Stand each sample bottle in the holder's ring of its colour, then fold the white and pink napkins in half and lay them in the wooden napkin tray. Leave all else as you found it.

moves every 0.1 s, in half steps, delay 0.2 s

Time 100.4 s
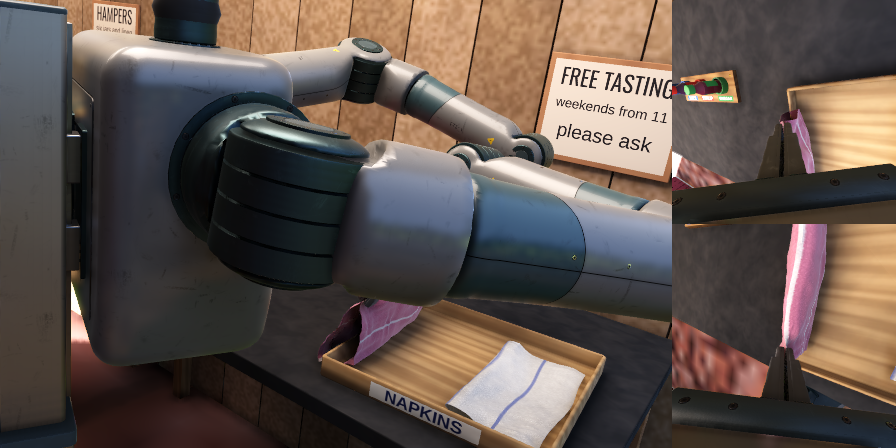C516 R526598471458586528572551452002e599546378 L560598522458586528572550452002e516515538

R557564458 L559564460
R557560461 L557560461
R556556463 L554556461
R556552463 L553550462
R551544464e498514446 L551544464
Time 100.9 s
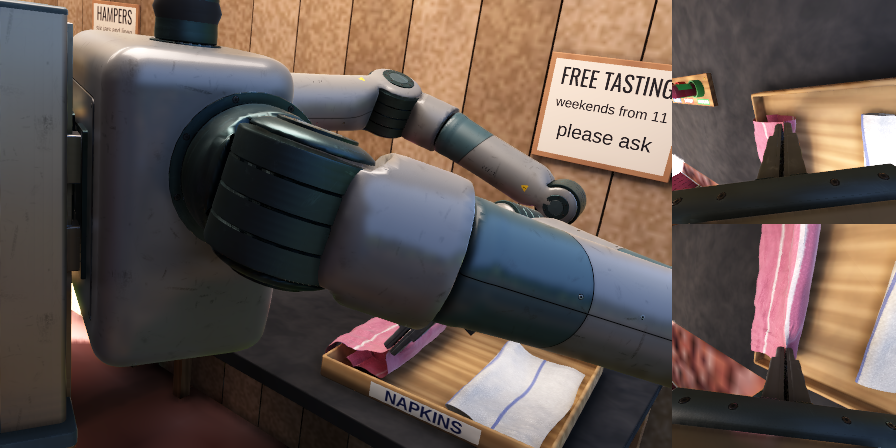C516 R537612463456585530571553453002e599554363 L572612514456585529571553453002e528526524

R546532467e499506453 L547532468
R541520471 L540522472
R529510481 L527510482
L513504490
hold
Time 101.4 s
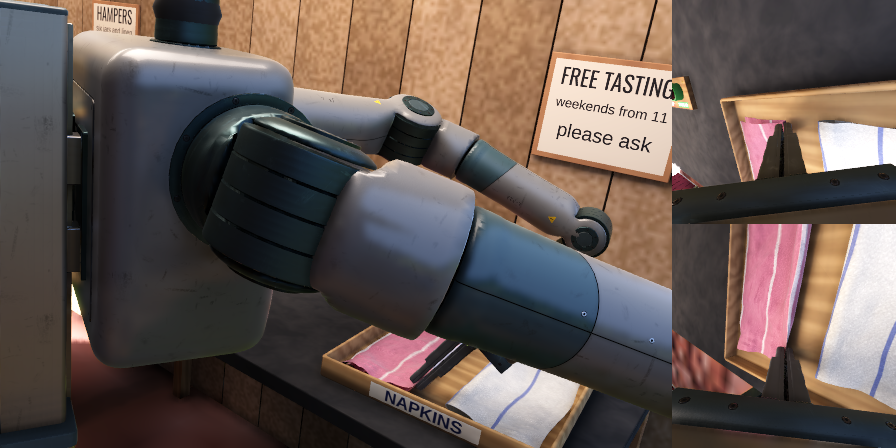C516 R547619456456585530571553453002e598556354 L581619507456585529571553453002e535533512

hold
hold
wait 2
R497498503 L496498501
hold
L496498504
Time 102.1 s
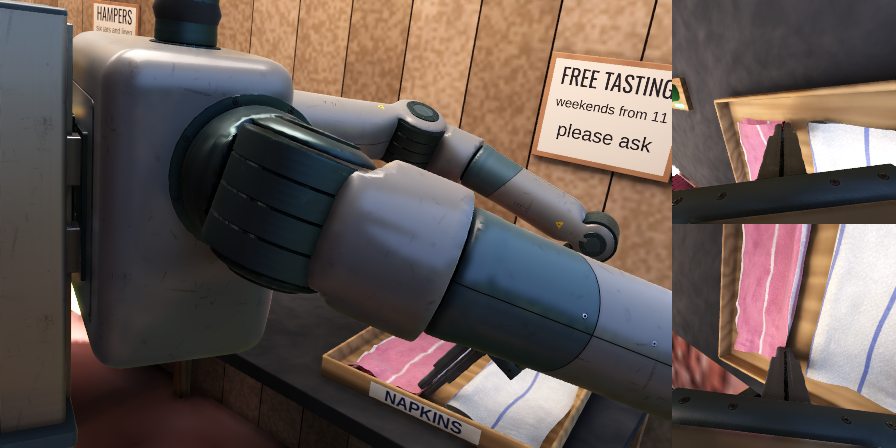C516 R549620455456585530571553453002e598556353 L583620506456585530571553453002e535534511

hold
R496500501
L497498500
hold
R497498500
R497498500500500500518 L497498500500500500518
hold
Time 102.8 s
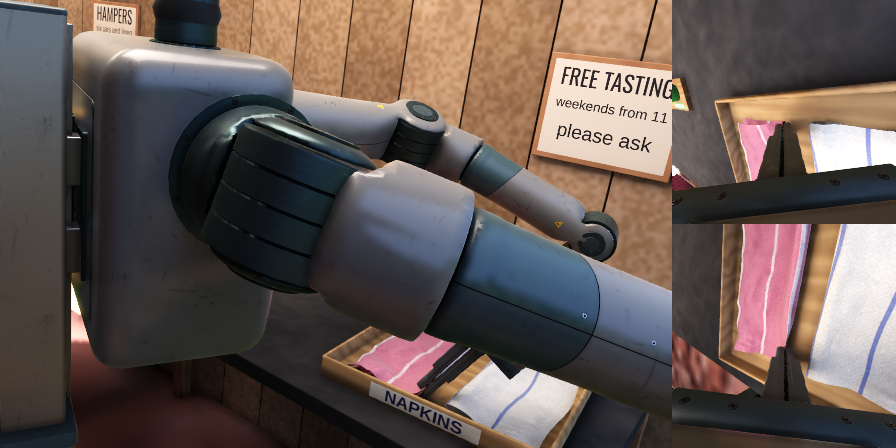C516 R548620456456585530571553453002e598556354 L583620507456585530571553453002e535534511

hold
hold
R506488494 L504488496
R519470488 L516470487
R530442479497500494500 L529440478497500494500
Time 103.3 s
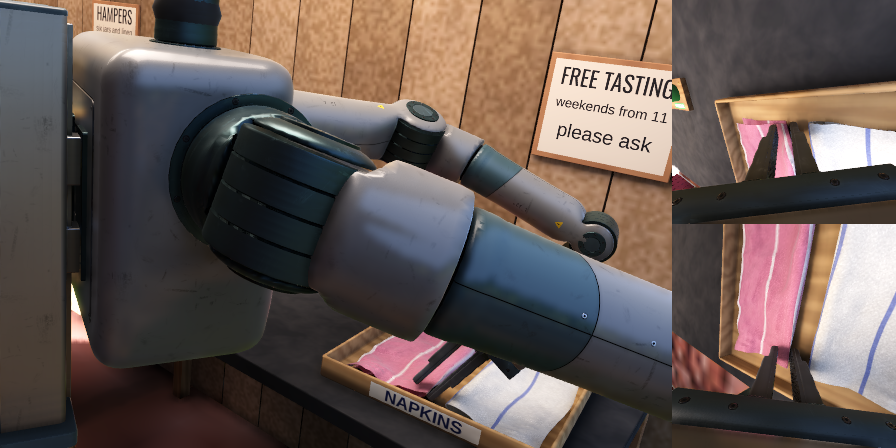C516 R548620456456585530571553453020e598556353 L583620507456585530571553453020e535534511

R537410475492500486500 L536410474492500486500
R534386475483500477500 L534384475485500476500
R530372479479500470500e518378536 L529372481479500470500
R523380483478500469525e514378545 L521378485478500469525
R516400487482500473500 L516398487482500473500
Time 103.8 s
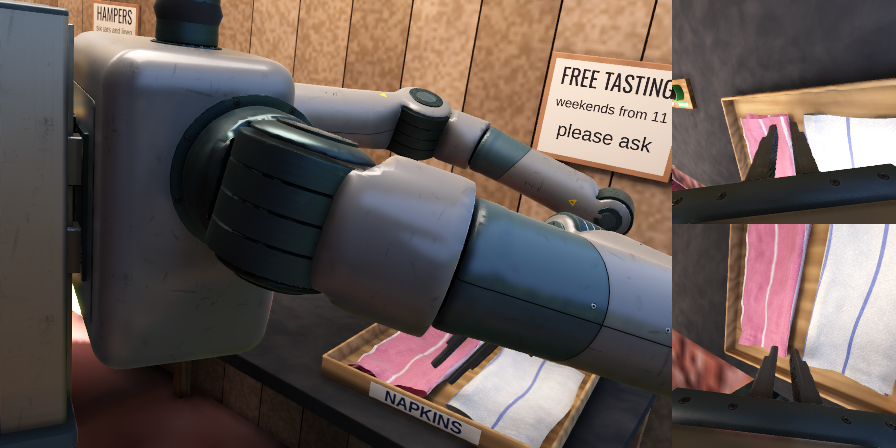C516 R555606451463589526574545451020e601542353 L589606503463589525574545451020e534523514

R511430489486500480500 L509430489488500481500
L506460492493500490500
R503480497
L500492497
R499496501 L497496500
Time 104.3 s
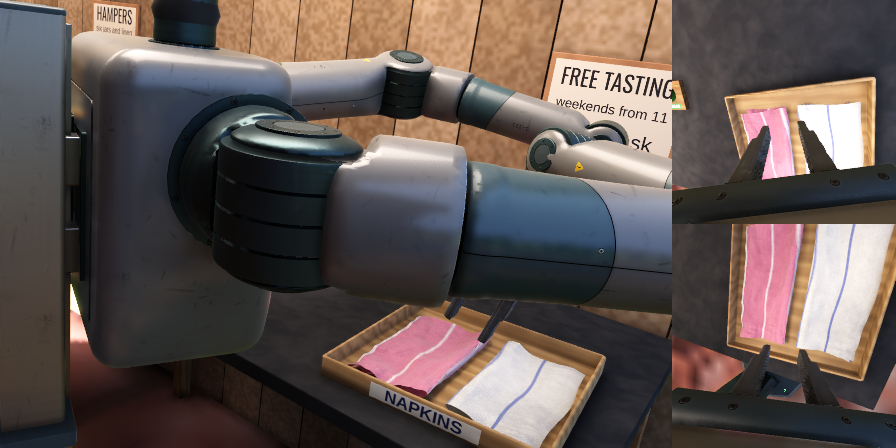C516 R558590449477596516580529447045e602527359 L592590501477596516580528447045e529513521

hold
hold
hold
hold
hold
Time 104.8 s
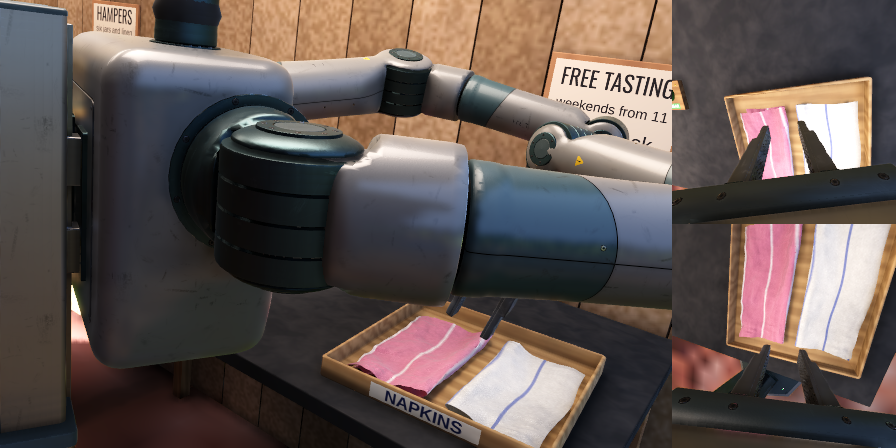C516 R558589449477596516580528447045e602527359 L592589500477596516580528447045e528513521

hold
hold
hold
hold
hold
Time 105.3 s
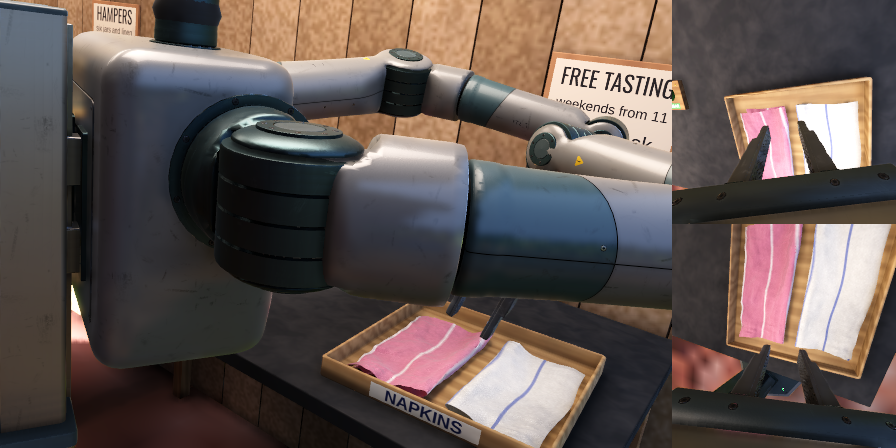C516 R558589449477596516580528447045e602527359 L592589501477596516580528447045e528513521

hold
hold
hold
hold
hold
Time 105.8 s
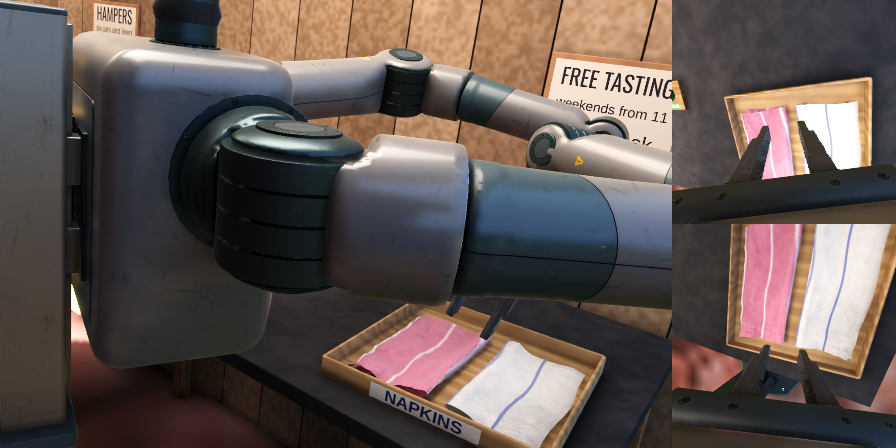C516 R558589449477596516580528447045e602527359 L592589501477596516580528447045e528513521

done
